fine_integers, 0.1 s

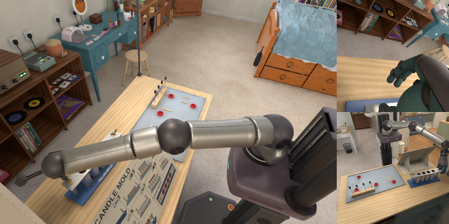R 749 296 151, -1 -2 -100, 82 -58 0, 37, tips 17 21 124, 24 73 125, 6 74 125, -10 41 66, -21 40 59. Base. Camera 279 539 891, 20 -69 -70, -93 -35 8
74905,29625,15135,27794,14412,-321,3724,1741,2105,12434,2381,7285,12508,646,7372,12474,-999,4057,6584,-2108,3960,5906,0,0,0

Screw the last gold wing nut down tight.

74346,28675,15113,27007,15691,-505,3367,1505,2512,12380,2378,7292,12505,646,7365,12477,-1005,4063,6546,-2109,3860,6005,9,1,-1
